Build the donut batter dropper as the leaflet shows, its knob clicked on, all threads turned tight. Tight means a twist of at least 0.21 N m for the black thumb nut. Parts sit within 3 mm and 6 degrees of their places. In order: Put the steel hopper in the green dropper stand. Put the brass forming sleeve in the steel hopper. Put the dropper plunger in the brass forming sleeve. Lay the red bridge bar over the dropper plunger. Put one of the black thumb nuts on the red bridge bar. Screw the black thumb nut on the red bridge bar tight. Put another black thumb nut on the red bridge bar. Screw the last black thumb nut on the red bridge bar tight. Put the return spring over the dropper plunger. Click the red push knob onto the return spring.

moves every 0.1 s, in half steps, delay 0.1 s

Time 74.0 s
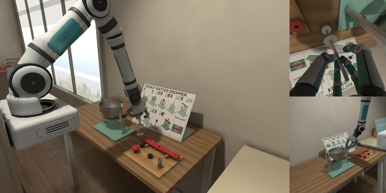C519 R491614501511579560513439578007t500492646i534489647m509509650r491509649l466489647e450472434

R500468496
R497480496
R499492497
hold
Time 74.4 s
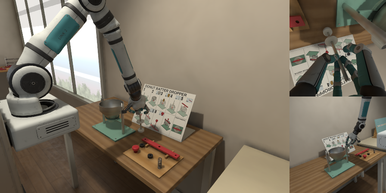C519 R491609501511579560513439578006t500493646i534489647m510510650r491509649l466489647e448469432

R501498498
R499490497
R498460499
R498426499499500502500
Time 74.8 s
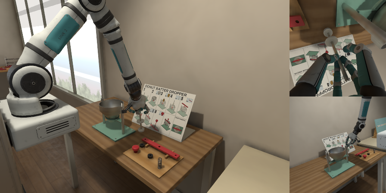C519 R491608501510579560513439578006t500493646i534489647m510510650r491509649l466489647e446467431

R494404499497498501500
R488398501496498503500
R484396506496498503500
R479398507495496502500
